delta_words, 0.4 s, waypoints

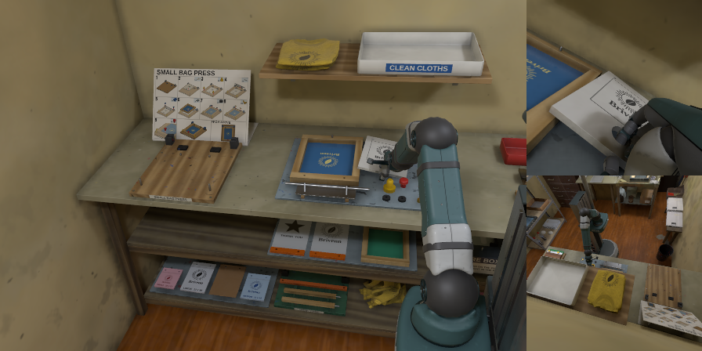R 347 994 1388, -20 95 24, 33 -16 93, 3, tips 18 35 105, 18 62 107, 6 44 72. Base. Camera 1004, -4 57 82, 100 7 0

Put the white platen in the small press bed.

R left 1 up 30 tipaway 2 close 3t503524484i505476485m500500496 B500500500
